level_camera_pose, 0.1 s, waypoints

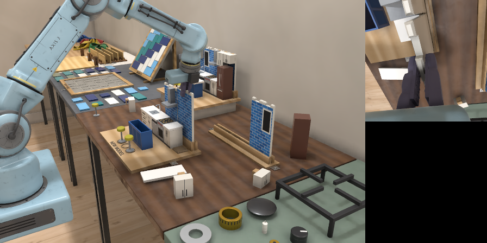R 4 357 1128, -13 96 23, 88 1 48, 8. Base. Camera 568, -1 38 92, 100 2 0
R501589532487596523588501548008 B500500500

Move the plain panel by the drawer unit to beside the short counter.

R501590532487596524588500548006
